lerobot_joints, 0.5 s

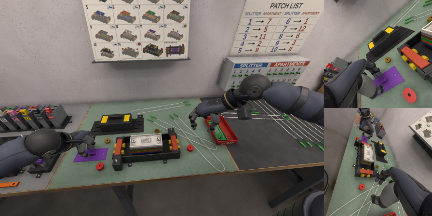R joints 89 91 -81 128 101 -59 -9, 407 -300 139, 0 0 -100, 70 71 1, 38, tips 15 21 124, 24 74 125, 6 74 125, -10 40 66, -22 39 60. L joints 80 49 -90 115 50 -64 59, 537 145 35, 0 0 -100, -96 26 0, 25, tips 15 -27 124, 24 -67 125, 6 -66 126, -10 -40 66, -21 -39 60. Torso joints 645. Base. Head -20 39. Camera 130 -30 518, 73 -27 -62, -35 -94 0
{"right_j1.pos": 88.9, "right_j2.pos": 90.7, "right_j3.pos": -81.0, "right_j4.pos": 127.6, "right_j5.pos": 100.5, "right_j6.pos": -59.3, "right_j7.pos": -9.3, "right_grip.pos": 40, "right_thumb_x.pos": 15.1, "right_thumb_y.pos": 20.6, "right_thumb_z.pos": 124.2, "right_index_x.pos": 23.8, "right_index_y.pos": 73.6, "right_index_z.pos": 125.4, "right_middle_x.pos": 6.4, "right_middle_y.pos": 73.7, "right_middle_z.pos": 125.0, "right_ring_x.pos": -9.8, "right_ring_y.pos": 40.2, "right_ring_z.pos": 66.1, "right_little_x.pos": -21.6, "right_little_y.pos": 39.1, "right_little_z.pos": 59.5, "left_j1.pos": 79.6, "left_j2.pos": 49.2, "left_j3.pos": -89.6, "left_j4.pos": 115.0, "left_j5.pos": 49.8, "left_j6.pos": -64.3, "left_j7.pos": 58.9, "left_grip.pos": 26, "left_thumb_x.pos": 15.0, "left_thumb_y.pos": -26.7, "left_thumb_z.pos": 124.0, "left_index_x.pos": 23.6, "left_index_y.pos": -66.6, "left_index_z.pos": 125.0, "left_middle_x.pos": 5.9, "left_middle_y.pos": -66.3, "left_middle_z.pos": 125.5, "left_ring_x.pos": -9.8, "left_ring_y.pos": -40.0, "left_ring_z.pos": 66.0, "left_little_x.pos": -21.3, "left_little_y.pos": -38.9, "left_little_z.pos": 59.8, "t1.pos": 645.3, "forward.pos": 0.0, "left.pos": 0.0, "turn_left.pos": 0.0, "pan.pos": -20.4, "tilt.pos": 38.7}

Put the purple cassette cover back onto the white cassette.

{"right_j1.pos": 88.9, "right_j2.pos": 90.7, "right_j3.pos": -81.0, "right_j4.pos": 127.6, "right_j5.pos": 100.5, "right_j6.pos": -59.3, "right_j7.pos": -9.3, "right_grip.pos": 39, "right_thumb_x.pos": 15.2, "right_thumb_y.pos": 20.5, "right_thumb_z.pos": 124.2, "right_index_x.pos": 23.0, "right_index_y.pos": 73.1, "right_index_z.pos": 125.6, "right_middle_x.pos": 5.7, "right_middle_y.pos": 73.4, "right_middle_z.pos": 125.2, "right_ring_x.pos": -9.9, "right_ring_y.pos": 40.2, "right_ring_z.pos": 66.9, "right_little_x.pos": -21.4, "right_little_y.pos": 39.2, "right_little_z.pos": 59.5, "left_j1.pos": 77.7, "left_j2.pos": 48.9, "left_j3.pos": -90.1, "left_j4.pos": 114.2, "left_j5.pos": 47.3, "left_j6.pos": -63.2, "left_j7.pos": 59.9, "left_grip.pos": 11, "left_thumb_x.pos": 15.1, "left_thumb_y.pos": -33.4, "left_thumb_z.pos": 124.0, "left_index_x.pos": 23.6, "left_index_y.pos": -59.7, "left_index_z.pos": 125.0, "left_middle_x.pos": 5.9, "left_middle_y.pos": -57.5, "left_middle_z.pos": 124.7, "left_ring_x.pos": -9.8, "left_ring_y.pos": -39.9, "left_ring_z.pos": 65.9, "left_little_x.pos": -21.1, "left_little_y.pos": -39.0, "left_little_z.pos": 59.9, "t1.pos": 645.3, "forward.pos": 0.0, "left.pos": 0.0, "turn_left.pos": 0.0, "pan.pos": -20.4, "tilt.pos": 38.7}
